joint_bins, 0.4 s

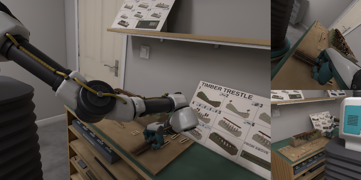R joints 25 50 50 87 -94 -98, 386 -524 21, 3 10 -99, 35 93 10, 4, tips 18 33 106, 18 61 108, 7 43 74, -10 40 66, -21 39 60. Torso joints 410. Base. Camera -166 -722 462, 83 45 -32, 50 -86 9

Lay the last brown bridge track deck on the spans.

129 127 126 127 128 127 11 128 128 128 128 128 128 128 128 128 128 128 128 128 128 128 128 128 128 128
